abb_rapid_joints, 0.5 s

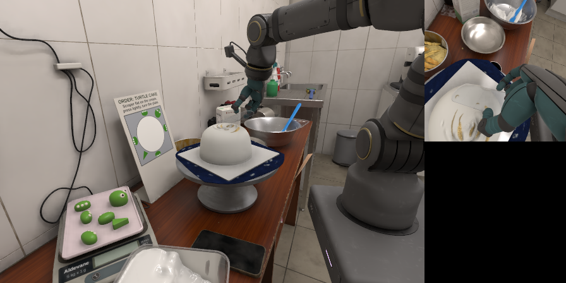R joints -90 36 -127 120 22 68 87, 371 -118 1031, 51 23 -83, -45 -75 -48, 24, tips 13 15 91, 13 64 92, 5 38 52. Torso joints 488. Base. Camera 324 470 1182, 20 -91 -35, -98 -20 -3
MoveAbsJ [-90.4,36.1,-127.3,119.8,22.4,68.4,87.0], vmax, fine, tool0;
g_MoveTo 23.6;
Set_thumb [13.1,14.8,91.0];
Set_index [13.4,63.9,91.6];
Set_middle [4.9,38.0,52.3];
Set_torso [487.8];
Set_base [0.0,0.0,0.0];

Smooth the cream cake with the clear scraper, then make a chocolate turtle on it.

MoveAbsJ [-89.4,35.6,-128.5,117.2,21.7,70.8,86.1], vmax, fine, tool0;
g_MoveTo 8.4;
Set_thumb [13.3,22.3,89.6];
Set_index [14.1,57.0,89.6];
Set_middle [4.9,38.0,52.2];
Set_base [-0.1,0.1,0.0];
